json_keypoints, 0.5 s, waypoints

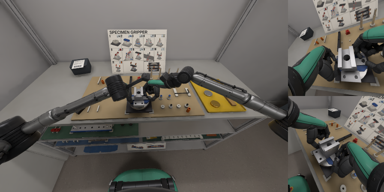R 477 -41 70, -25 38 -89, 83 56 0, 5, tips 18 33 106, 18 61 108, 7 44 74, -10 40 66, -21 39 60. L 476 50 71, 8 -20 -98, -93 -37 0, 3, tips 18 -34 106, 18 -60 108, 6 -43 74, -10 -40 66, -21 -39 59. Base. Head -3 40. Camera 146 -4 457, 67 -4 -74, -5 -100 1
{"right": {"points": [507.5, -86.3, 176.8, 466.8, -47.7, 70.0, 487.3, -33.9, 70.0], "thumb": [18.1, 32.8, 106.1], "index": [18.2, 61.1, 107.7], "middle": [6.6, 43.9, 73.9], "ring": [-9.7, 40.1, 66.3], "little": [-21.3, 38.9, 59.7]}, "left": {"points": [466.9, 73.9, 188.2, 465.6, 45.8, 71.0, 487.0, 54.4, 71.0], "thumb": [17.7, -33.7, 106.2], "index": [18.1, -60.2, 107.8], "middle": [6.3, -43.4, 74.0], "ring": [-10.1, -40.0, 66.1], "little": [-21.4, -39.3, 59.3]}, "base": [0.0, 0.0, 0.000], "head": [-0.052, 0.696]}

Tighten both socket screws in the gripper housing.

{"right": {"points": [507.6, -86.4, 176.8, 466.5, -47.9, 70.0, 487.6, -33.8, 70.0], "thumb": [18.1, 32.7, 106.1], "middle": [6.6, 43.9, 74.0], "ring": [-9.7, 40.1, 66.5], "little": [-21.1, 38.9, 59.7]}, "left": {"points": [469.0, 74.7, 188.0, 469.1, 47.2, 70.8, 487.7, 54.6, 70.7], "thumb": [17.6, -37.3, 104.5], "index": [18.9, -52.4, 106.2], "middle": [6.3, -43.4, 73.1], "ring": [-10.1, -40.0, 65.1], "little": [-21.4, -39.6, 59.2]}}
